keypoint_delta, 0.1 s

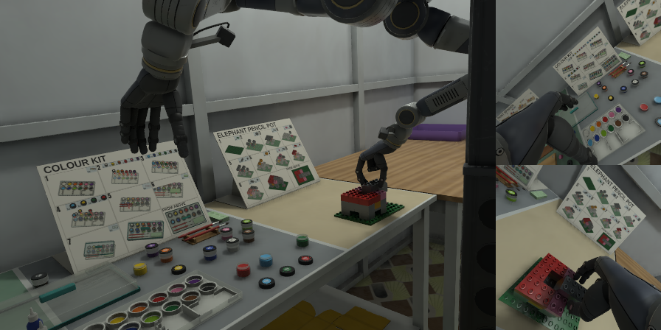R 358 329 1133, -1 100 0, -67 -1 75, 39, tips 14 20 124, 24 74 125, 6 74 125, -10 41 61, -22 40 56. L -149 92 629, 0 100 0, 66 0 -75, 96, tips 15 12 123, 21 -106 124, 4 -106 125, -13 -107 122, -28 -104 102. Base. Camera 422, -2 21 98, 100 9 0

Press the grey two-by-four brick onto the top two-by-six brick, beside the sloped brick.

R502482496501501503495497510t500500500i500500500m500500500r500500501l500500502 L500500500t500500500 B500500500
